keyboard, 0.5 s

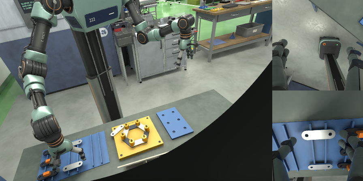R -381 630 391, 0 100 0, -96 0 -29, 95, tips 0 -57 146, 12 55 147, -12 55 147. L 240 470 915, 0 100 0, -67 0 -74, 126, tips 0 75 145, 12 -74 147, -12 -74 147. Base. Camera 680, -8 58 81, 99 14 0

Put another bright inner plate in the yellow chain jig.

R> a1 f26 s1
